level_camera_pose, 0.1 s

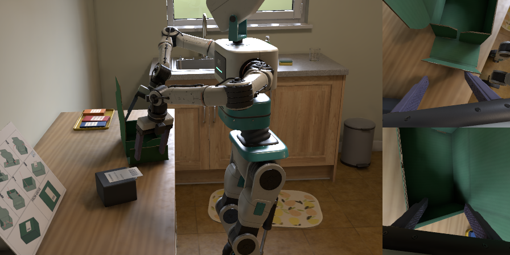R -260 661 1847, -48 85 -21, -87 -49 -1, 96. L -171 657 1505, -22 94 25, 81 3 58, 95. Base. Camera 727, -1 35 94, 100 2 0
R435665712452585479413451499096 L457664626478594525581503558095 B500500500

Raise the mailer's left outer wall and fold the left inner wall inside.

R435668712456587479411455499095 L456659633477594527573499568095
